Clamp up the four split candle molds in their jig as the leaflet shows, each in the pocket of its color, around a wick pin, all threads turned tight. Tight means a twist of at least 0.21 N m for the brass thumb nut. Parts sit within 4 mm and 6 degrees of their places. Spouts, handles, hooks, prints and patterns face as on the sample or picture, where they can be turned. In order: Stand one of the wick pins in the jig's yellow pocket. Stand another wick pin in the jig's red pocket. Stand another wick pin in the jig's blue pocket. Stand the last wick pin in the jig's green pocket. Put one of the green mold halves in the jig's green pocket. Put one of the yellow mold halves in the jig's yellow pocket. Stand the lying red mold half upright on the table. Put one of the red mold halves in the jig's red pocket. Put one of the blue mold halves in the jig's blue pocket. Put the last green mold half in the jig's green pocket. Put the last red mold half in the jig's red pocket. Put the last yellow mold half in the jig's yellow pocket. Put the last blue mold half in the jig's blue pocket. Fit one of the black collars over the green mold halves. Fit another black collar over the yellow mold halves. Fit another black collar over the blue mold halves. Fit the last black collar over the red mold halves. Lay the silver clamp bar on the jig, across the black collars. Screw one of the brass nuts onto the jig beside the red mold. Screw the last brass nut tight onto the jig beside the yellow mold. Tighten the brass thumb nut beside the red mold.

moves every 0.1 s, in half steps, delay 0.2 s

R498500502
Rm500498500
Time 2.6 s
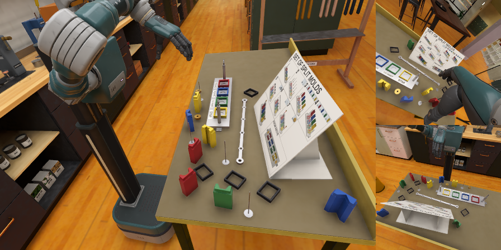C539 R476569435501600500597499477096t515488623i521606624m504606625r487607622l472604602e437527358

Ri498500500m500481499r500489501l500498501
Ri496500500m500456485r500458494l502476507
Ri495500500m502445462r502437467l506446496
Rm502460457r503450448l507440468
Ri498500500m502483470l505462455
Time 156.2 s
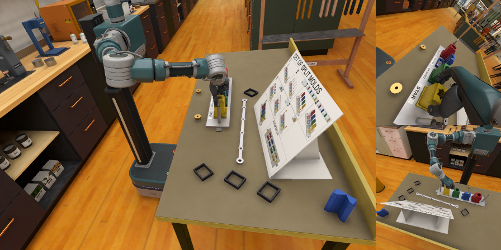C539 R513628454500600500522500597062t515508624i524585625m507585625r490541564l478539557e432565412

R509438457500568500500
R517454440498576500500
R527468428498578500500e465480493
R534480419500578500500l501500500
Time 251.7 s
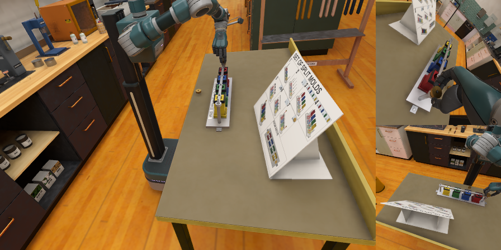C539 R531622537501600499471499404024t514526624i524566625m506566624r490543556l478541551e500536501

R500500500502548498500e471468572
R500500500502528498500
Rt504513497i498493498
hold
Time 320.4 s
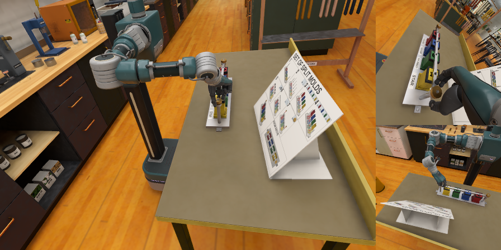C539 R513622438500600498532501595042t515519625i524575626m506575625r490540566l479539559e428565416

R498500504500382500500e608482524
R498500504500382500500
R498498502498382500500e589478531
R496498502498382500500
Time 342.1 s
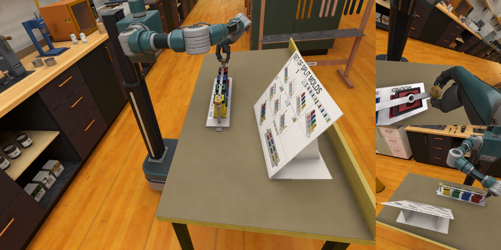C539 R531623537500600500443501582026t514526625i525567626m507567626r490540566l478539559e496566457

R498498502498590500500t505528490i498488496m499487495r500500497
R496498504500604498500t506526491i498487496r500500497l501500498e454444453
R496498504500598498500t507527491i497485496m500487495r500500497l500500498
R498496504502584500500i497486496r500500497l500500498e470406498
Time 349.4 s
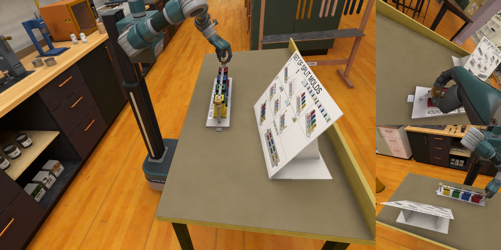C539 R531623537501600500581499441023t514528624i524565625m506566625r490543556l478542551e497536479

hold
R496498496500504502500t502531487i498486495m499482492
Rt490515493i499487496m500484494
Rt490507498
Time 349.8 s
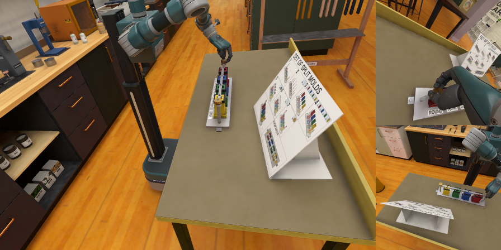C539 R533623537502600499578498437000t530553615i522559623m506562624r490543556l478542551e498537480

Rt490508497i499487496m500486494
Rt490510496i498486495m499485493
R486496503t491505498i498489496m499488494r500500501l500500501
R486492505t489490504i500500499m499498498r500499502l501498502
R486486505t487471508i501512501m500510500r500498505l501499504e496490500
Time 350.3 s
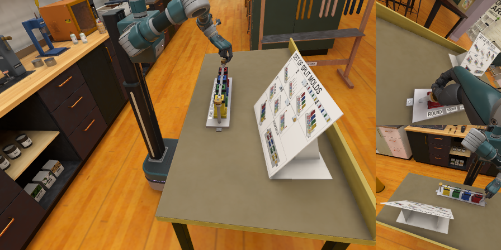C539 R533623537502600500577498437000t530554616i523558624m507560624r490543556l478542551e498537480

R486480503t487469508i501515501m500514501r500498508l500498504e494486500
R486480501t485462507i501514501m500514501r500499507l500499503
R494482498t487468503m499507501
R502474500t495488500r500500502l501500502
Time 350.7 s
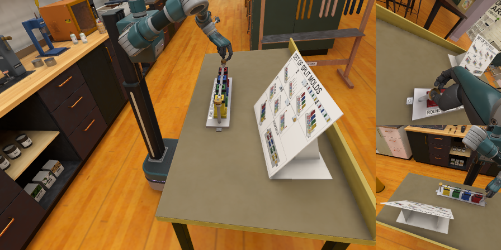C539 R531619537502600500578499437032t518526624i524572625m507573625r490540564l478540556e496534480

R502466502t500501500m500499500
R498450504t503507500l500500502
R496430502l500500502
R498426502
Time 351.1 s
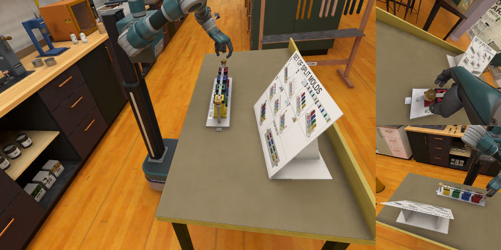C539 R531613537501600500578499437044t514516624i524575625m506575625r490540566l479540558e494531479

R498440502e479472494
R498464502e486480499
hold
hold
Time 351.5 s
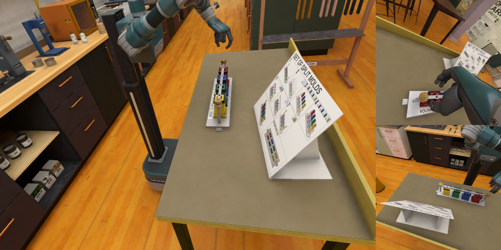C539 R531601537501600500578499437042t515518624i524575625m506575625r490540566l478540559e490525477

hold
hold
hold
hold
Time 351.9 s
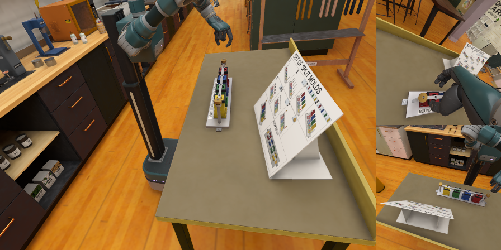C539 R531600537501600500577499437042t515518624i524575625m506575625r490540566l478540559e490525477

hold
R498500504
hold
hold
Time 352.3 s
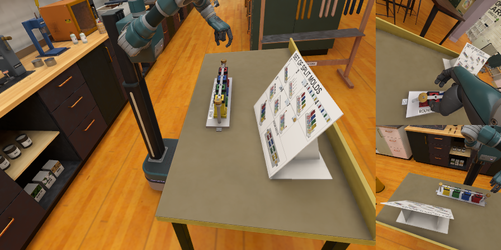C539 R531601537501600500578499437042t515518624i524575625m506575625r490540566l478540559e490525477

hold
R498500502
done
